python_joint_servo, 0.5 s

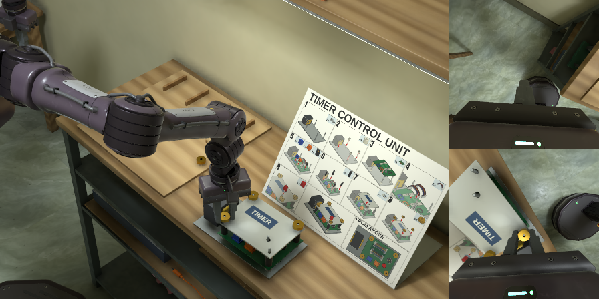R joints 65 108 -95 101 -60 2 -139, 247 -574 86, 0 0 -100, -68 73 0, 23. L joints 98 38 -116 80 -70 10 132, 553 249 135, 0 0 -100, 0 -100 0, 0. Torso joints 764. Base. Camera -771 -1091 1307, 67 34 -66, 45 -89 0
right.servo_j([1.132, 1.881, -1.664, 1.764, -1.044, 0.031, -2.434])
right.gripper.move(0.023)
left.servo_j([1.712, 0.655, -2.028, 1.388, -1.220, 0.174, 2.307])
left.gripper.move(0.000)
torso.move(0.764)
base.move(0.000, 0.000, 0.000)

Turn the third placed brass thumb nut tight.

right.servo_j([1.256, 1.888, -1.744, 1.763, -1.087, 0.002, -1.397])
right.gripper.move(0.000)
left.servo_j([1.714, 0.656, -2.028, 1.388, -1.222, 0.175, 2.307])
torso.move(0.763)
